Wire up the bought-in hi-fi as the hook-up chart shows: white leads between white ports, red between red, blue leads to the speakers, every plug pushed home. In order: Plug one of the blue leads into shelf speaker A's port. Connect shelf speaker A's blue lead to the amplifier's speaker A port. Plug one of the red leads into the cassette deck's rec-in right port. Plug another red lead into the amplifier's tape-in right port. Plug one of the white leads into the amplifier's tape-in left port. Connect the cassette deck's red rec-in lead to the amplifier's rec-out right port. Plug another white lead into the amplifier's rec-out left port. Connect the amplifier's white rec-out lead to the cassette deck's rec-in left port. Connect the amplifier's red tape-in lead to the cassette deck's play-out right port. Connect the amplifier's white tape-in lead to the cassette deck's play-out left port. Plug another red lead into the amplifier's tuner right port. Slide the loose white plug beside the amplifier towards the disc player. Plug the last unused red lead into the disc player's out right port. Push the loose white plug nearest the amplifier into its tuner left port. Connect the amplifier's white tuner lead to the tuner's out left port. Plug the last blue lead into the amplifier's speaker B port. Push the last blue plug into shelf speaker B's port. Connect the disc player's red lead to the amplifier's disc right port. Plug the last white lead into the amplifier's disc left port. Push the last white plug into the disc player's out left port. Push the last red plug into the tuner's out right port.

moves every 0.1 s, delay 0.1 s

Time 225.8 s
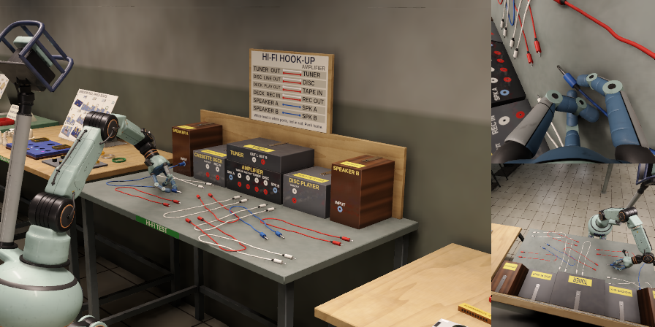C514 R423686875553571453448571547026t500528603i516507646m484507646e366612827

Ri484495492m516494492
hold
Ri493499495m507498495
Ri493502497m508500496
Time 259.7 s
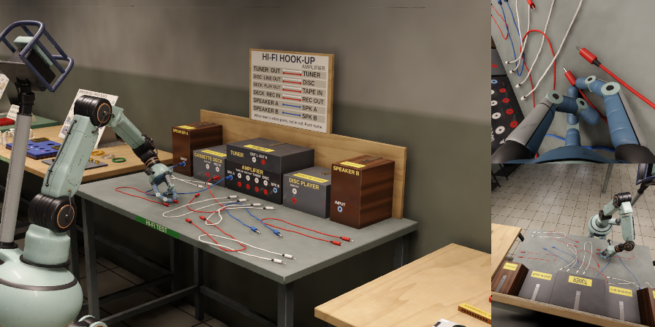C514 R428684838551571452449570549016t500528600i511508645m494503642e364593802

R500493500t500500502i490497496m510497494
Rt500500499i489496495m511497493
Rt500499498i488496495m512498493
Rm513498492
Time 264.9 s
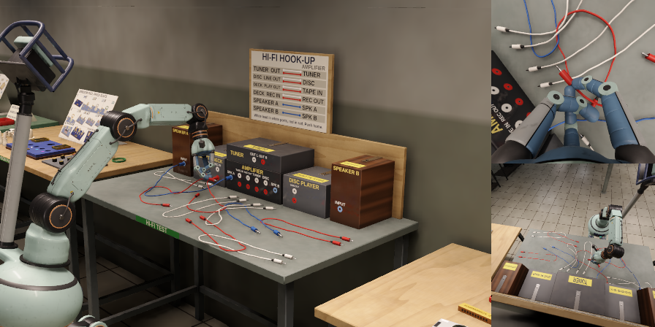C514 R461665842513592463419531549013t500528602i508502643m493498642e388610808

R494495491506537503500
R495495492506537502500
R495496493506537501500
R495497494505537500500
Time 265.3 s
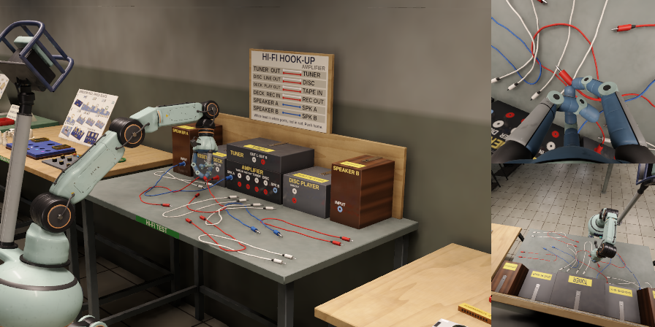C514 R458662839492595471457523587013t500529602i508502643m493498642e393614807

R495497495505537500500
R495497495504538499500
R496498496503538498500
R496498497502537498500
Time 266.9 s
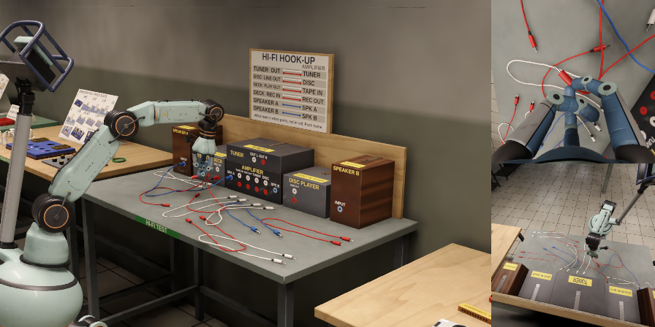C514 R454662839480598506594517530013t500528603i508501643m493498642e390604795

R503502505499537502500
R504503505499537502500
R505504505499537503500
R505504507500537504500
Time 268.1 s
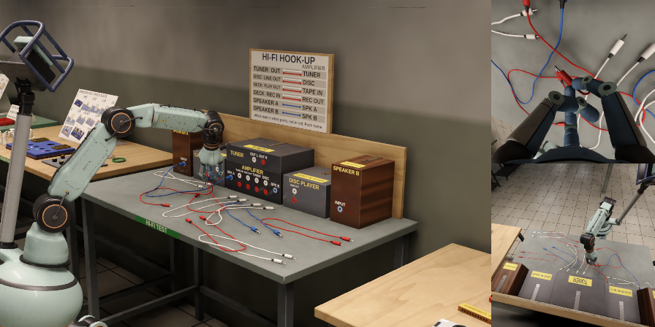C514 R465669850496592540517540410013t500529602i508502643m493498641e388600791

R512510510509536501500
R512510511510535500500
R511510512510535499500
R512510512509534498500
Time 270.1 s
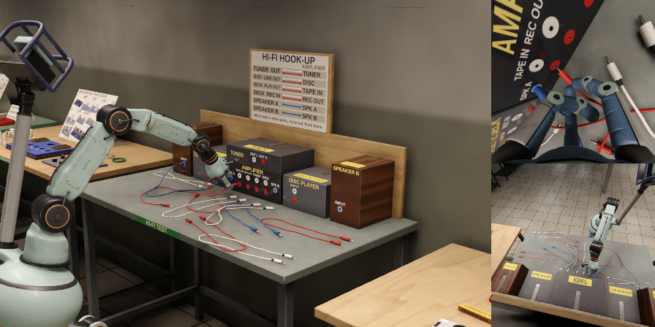C514 R481680864543581540441559445013t500529602i508502643m493498642e384601797

R501503503
R500503503
R500504503
R501503502
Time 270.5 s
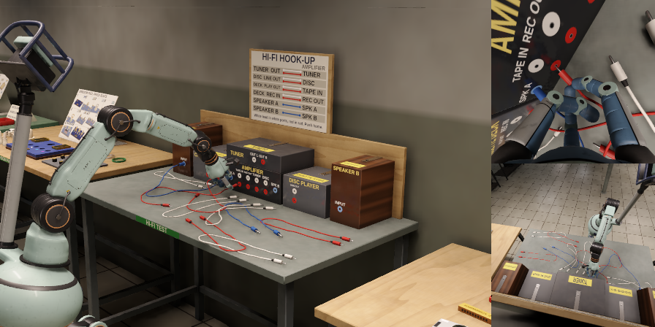C514 R482682866543581540441559445013t500529602i508502643m493498642e385602798

R504497499
R506492497
R505493497
hold
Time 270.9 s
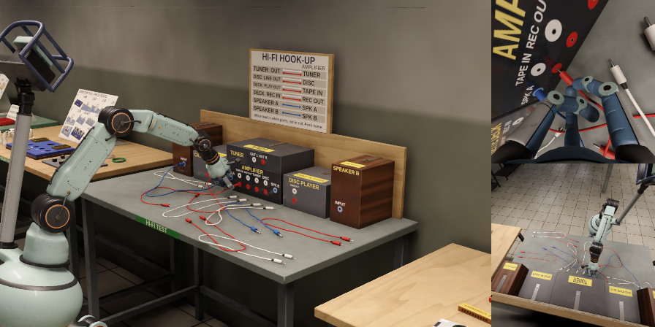C514 R483680865543581540441559445013t500528603i508502643m493500642e386602797

hold
hold
hold
hold
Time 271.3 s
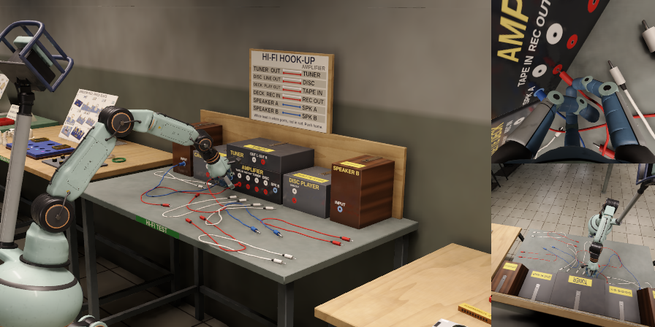C514 R483680865543581540441559445013t500529602i508502643m493500642e386602797

R502499501503500497500
R503497501506499494500
R505496502505499494500
R507496504503500496500
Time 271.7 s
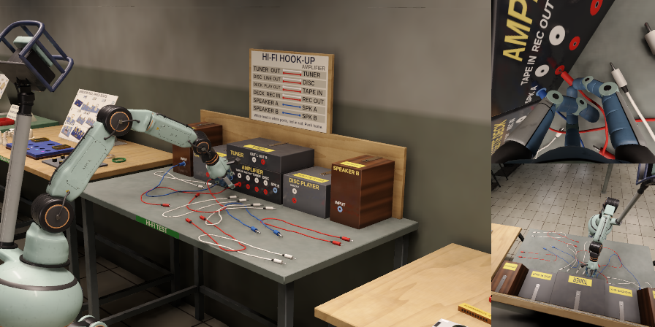C514 R484679865547576545445565448013t500529602i508503643m494502643e385600796

R508496507502500498500
R509495508t500499498
R510496509t500499497i488494493m514491489
R510498509m514489489
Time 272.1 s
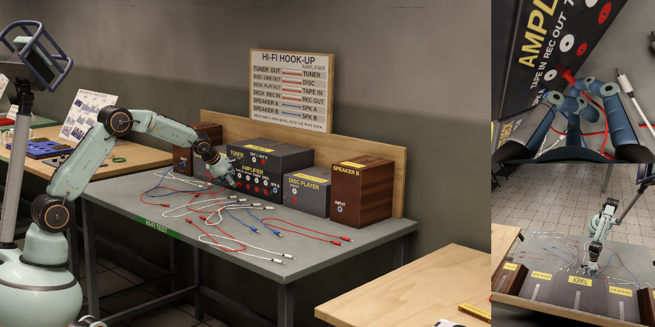C514 R486677867548575545446566448016t500528601i509507644m493507643e386602797

Ri488493493m515490489
hold
R503502503
R499504499
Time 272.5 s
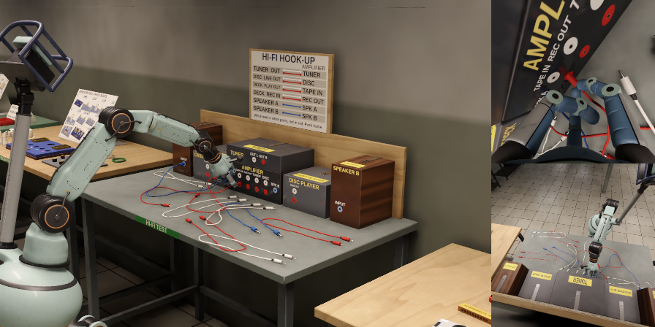C514 R487677867548575545446566448018t500528599i509509645m493508643e386602797

R497505497
R496504496t500501503
R497502497t500501502i488498494m515495490
Rt500500499i489501495m515498491
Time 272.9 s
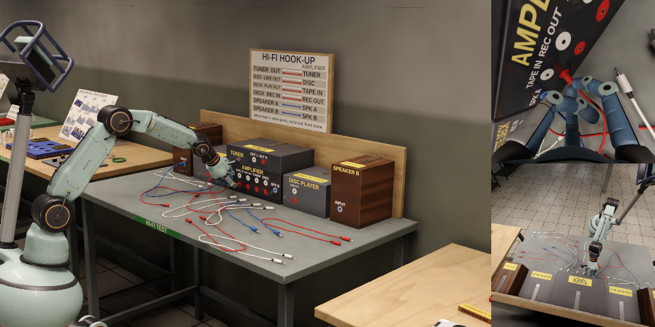C514 R485679866549574546446567449013t500528602i508501643m493500642e385601796

hold
hold
Ri507504501m495504502
Rt500500501i507504500m493504500
Ri507504499
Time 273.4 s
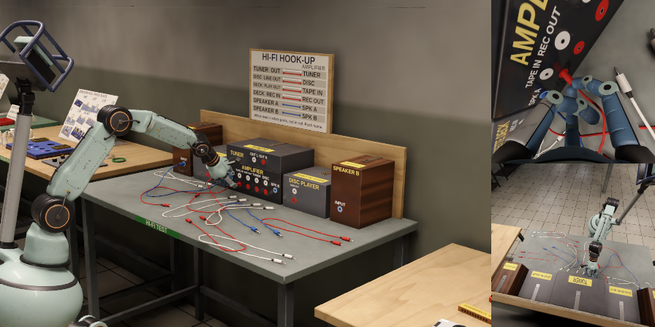C514 R485679866549574546446567449016t500528599i512503643m491502643e385600796

Rt500500502i508504500m493504500
Ri505505502m492506503
Rt500501502i502504504m495505504
Rm498503503
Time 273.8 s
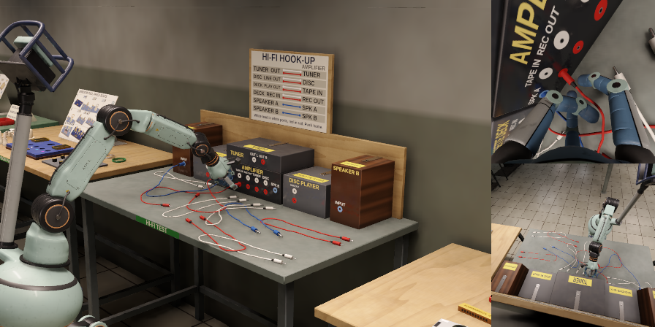C514 R485679865549574546446567449029t500528602i518509645m483508645e385600796

Rt500500498i498501502m501501502
hold
hold
R496495497
R491490491
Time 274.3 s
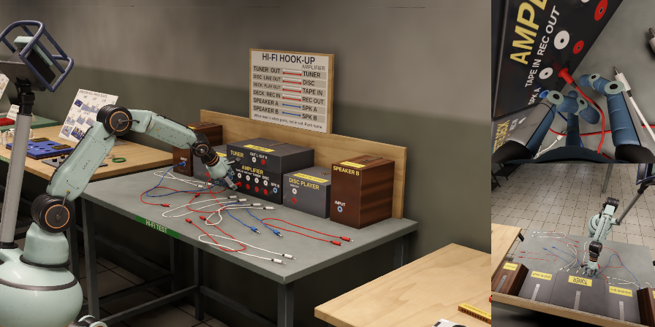C514 R485679865549574546446567449028t500528600i517510647m483509647e384600796

R485484481501501500500t500500501
R481484471501503499500
R482495462501505498500t500500502
R485507460502506498500t500500502
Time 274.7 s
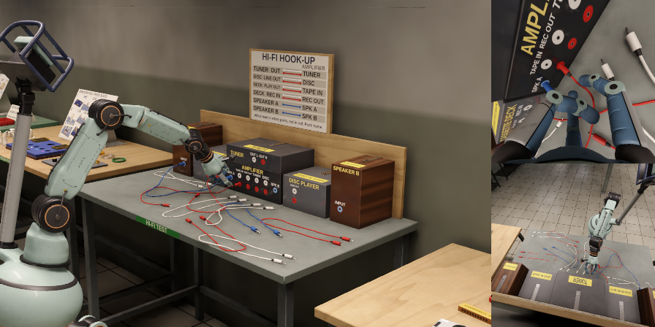C514 R478672856551573545446569451028t500528601i517509647m483509647e374592789

R491510468502506498500
R494507480501504499500
R497504491
hold
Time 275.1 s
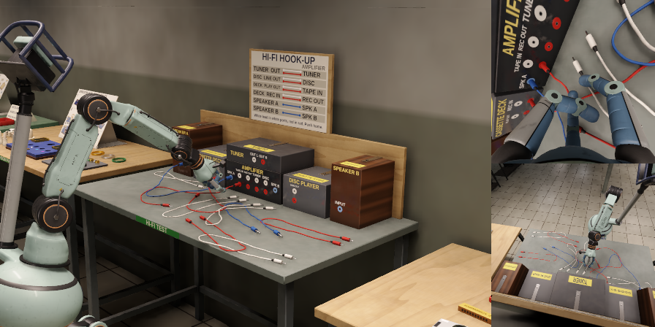C514 R474676844556570543444571457028t500528602i517510647m484509647e370589786

hold
hold
R503503503
R507507506500501500500
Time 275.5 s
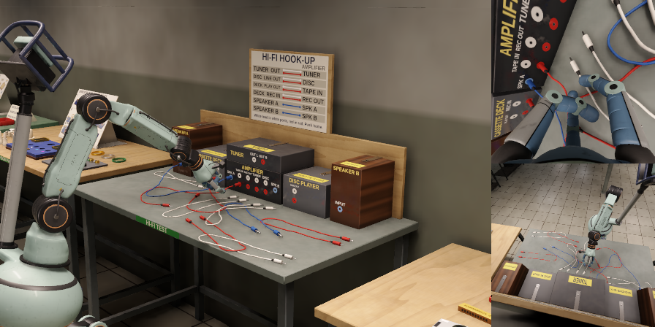C514 R474676843556571543444571457028t500528602i517510647m484509647e371589786

R512512511500503500500
R514516514500503500500
R512517511500502500500
R507516507
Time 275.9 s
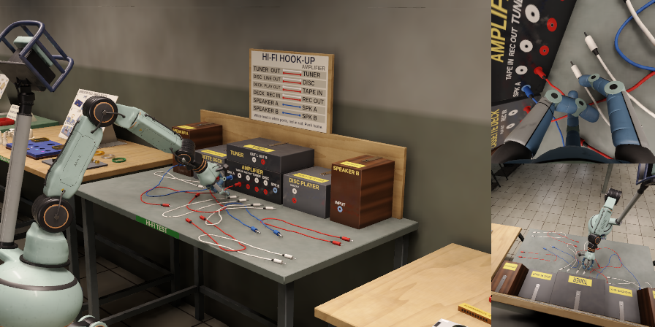C514 R479682848557571541442570458028t500528602i517510647m484509647e377593790

R503513504500501499500
R502509502
R501506500i501502501m499502501
R501505500i501506502m498506502
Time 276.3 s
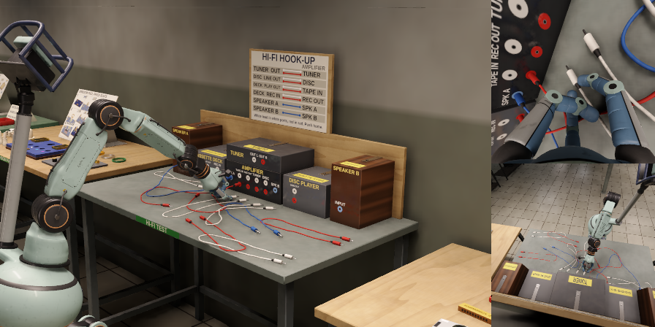C514 R481686849558570540443571459025t500528602i516506645m484506645e379595791

Ri502510503m498511503
Ri503514504m497514504
Ri489502500m511503500
Ri484494492m516495492
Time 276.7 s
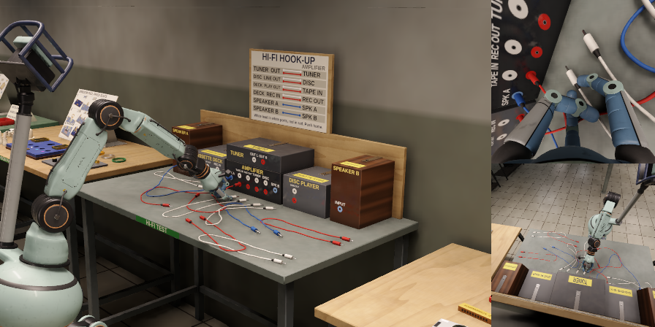C514 R481685849559570541443571459026t500528602i515508646m484507646e379595791

hold
Ri493498495m507499495
Ri494502497m506503498
hold
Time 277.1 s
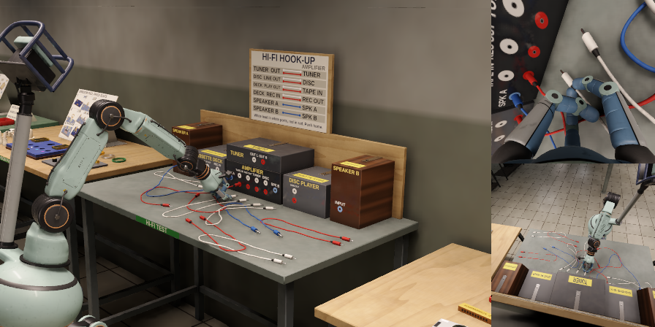C514 R481687849558571540442571459015t500528602i509503643m491503643e379595791

Rt500500498i493501497
Rt500500497m505502498
hold
hold
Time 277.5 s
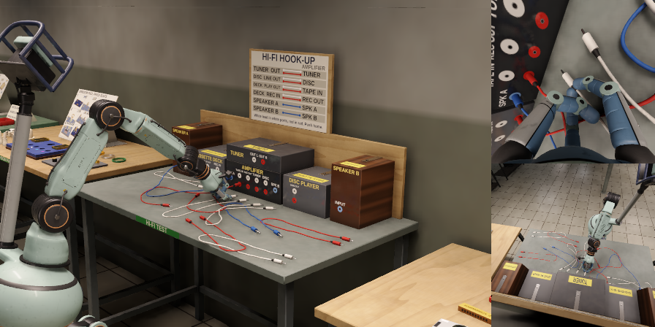C514 R481687849558571540442571459015t500528600i509503643m491503643e379595791

hold
hold
R500497500
R500492500
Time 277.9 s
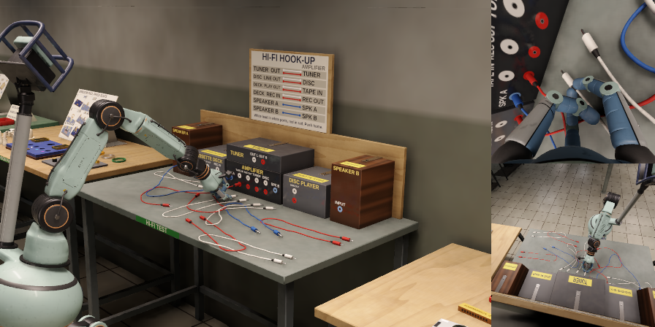C514 R481686849558571540442571459016t500528599i508504643m490504643e379595791

R500489500
R500490499t500500503i491498496m509499496
R500494499t500499500i490497494m511497494
R500498500i488496493m512497493
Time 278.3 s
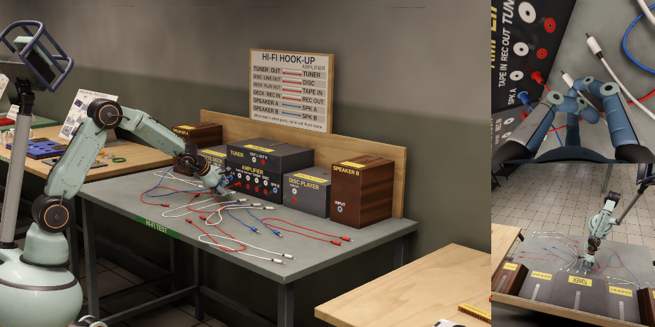C514 R481682849558571540442571459016t500528601i508504643m490504643e378594790

Rt500500498i488496492m513496492
hold
Ri488498493
Rt500500501i489496495m511496497
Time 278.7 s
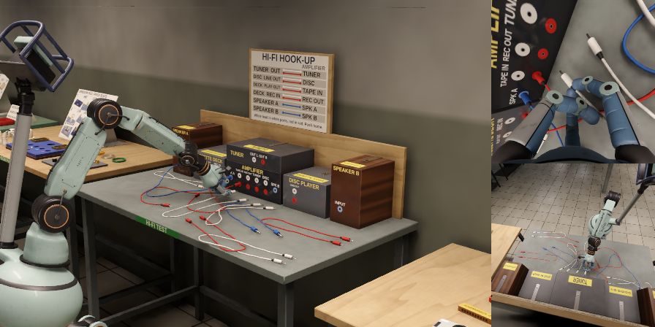C514 R481682849558571541442571459014t500528599i508502642m491503642e378594790

Rt500500502i486494490m515494490
hold
Rt500501502i485497490m514497490
Rm513500492
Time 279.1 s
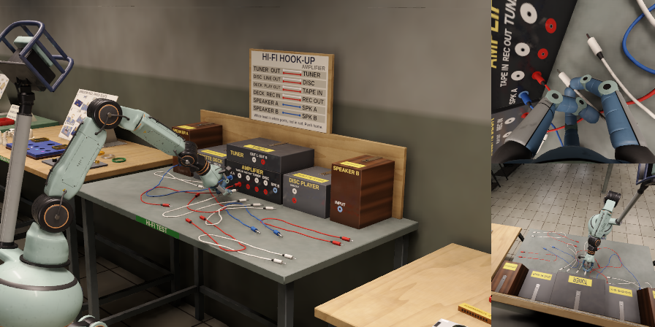C514 R481682849558571540442571459014t500528601i508498641m491499641e378594790

Rt500500498i486500492
hold
hold
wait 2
R497497497
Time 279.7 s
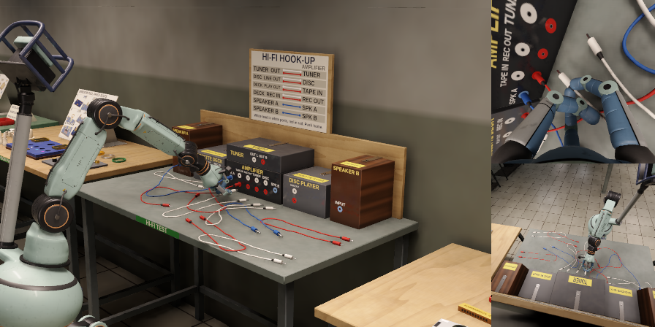C514 R481682849558571540442571459014t500528599i508499640m491499641e378594790

R493492495
R488483492500499500500
R485476493500497500500
R489472509500493500500
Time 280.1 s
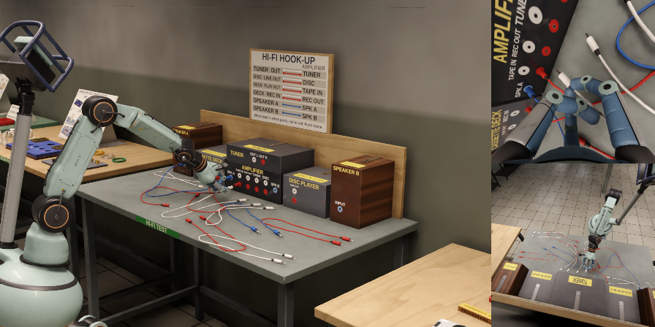C514 R476675847557570542444571458014t500528600i508499640m491499641e372590787

R497474527500490501500
R509486532500492501500
R517500525500496500500
R517505517
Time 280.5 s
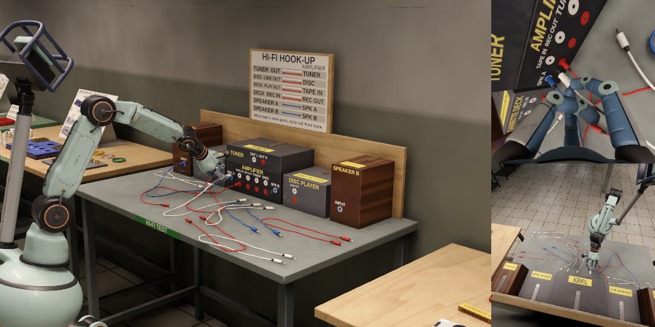C514 R479669858552571547448570452014t500528599i508499640m491499641e375593790

R511504510
R505502504
hold
hold
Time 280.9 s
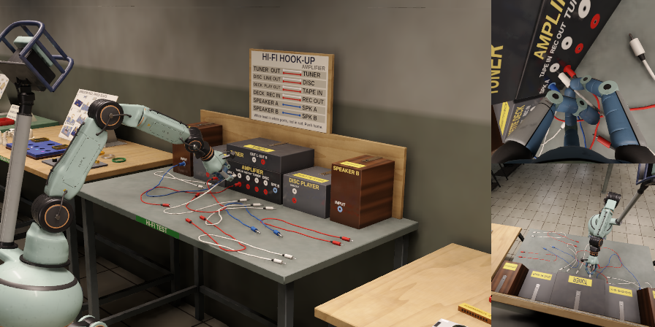C514 R482671861552571548448571452014t500528599i508499640m491499641e378595792

hold
R502500503
R505500505
R504501505
R501503503
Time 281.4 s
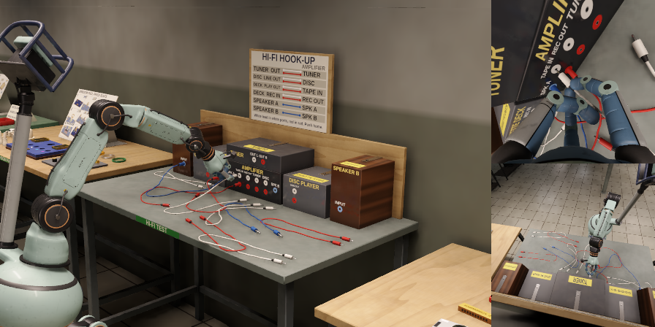C514 R483671862552571548448571452014t500528599i508499640m491499641e380596793

R500503503
R501503503
R501503504
R501502503
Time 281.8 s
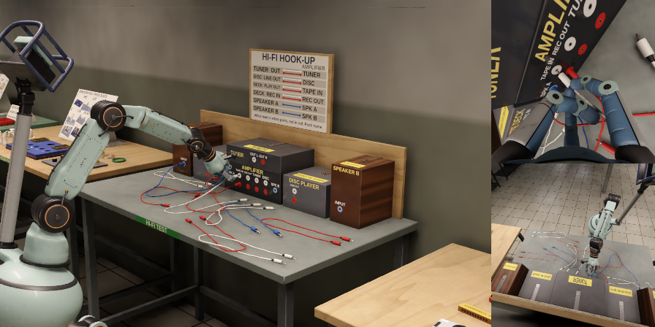C514 R483672863552571548448571452014t500528599i508499640m491499641e380597794

R502500503
R503498502
R502499502
hold
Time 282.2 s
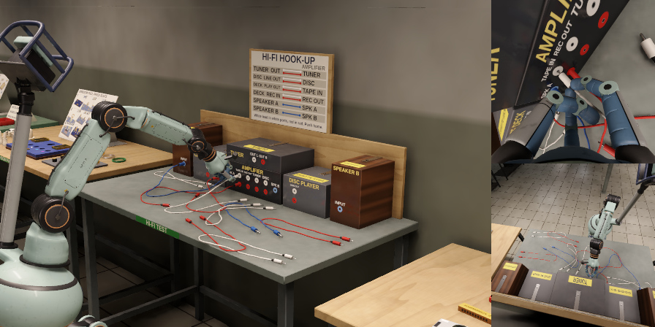C514 R484672864552571548448571452014t500528600i508500641m491501641e381597794

R501500501
hold
hold
R503498503
